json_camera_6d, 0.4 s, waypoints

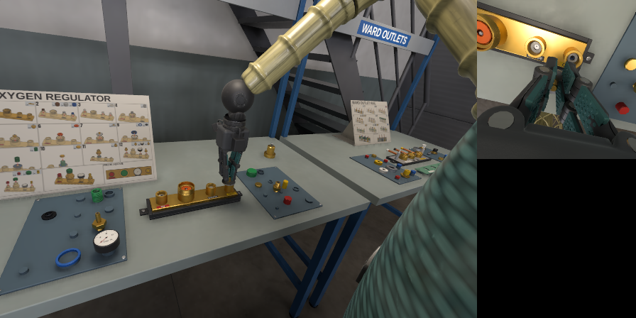R -34 41 671, -14 89 44, 88 -9 46, 11. Camera 1334, 14 -88 -45
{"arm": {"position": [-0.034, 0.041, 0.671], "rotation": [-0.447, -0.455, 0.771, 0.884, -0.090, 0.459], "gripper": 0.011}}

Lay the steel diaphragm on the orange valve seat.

{"arm": {"position": [-0.124, 0.035, 0.648], "rotation": [-0.446, -0.460, 0.768, 0.883, -0.083, 0.463], "gripper": 0.007}}
